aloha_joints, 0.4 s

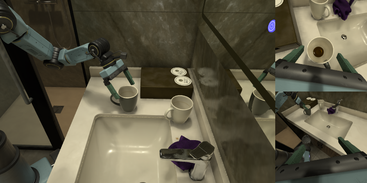R joints 46 41 -38 119 -91 72 -33, 408 -68 285, 10 78 -62, 99 -2 14, 110. L joints -23 28 45 121 -137 82 -3, 299 551 113, 55 16 -82, 28 -96 0, 110. Torso joints 354. Camera 820 148 622, -57 53 -62, 68 73 0
[-0.406, 0.489, 0.793, 2.113, -2.397, 1.423, -0.047, 1.00, 0.809, 0.712, -0.669, 2.074, -1.592, 1.265, -0.574, 1.00, 0.354]

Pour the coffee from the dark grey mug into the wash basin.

[-0.370, 0.450, 0.717, 1.997, -2.460, 1.312, -0.103, 1.00, 0.809, 0.712, -0.668, 2.075, -1.592, 1.265, -0.574, 1.00, 0.354]
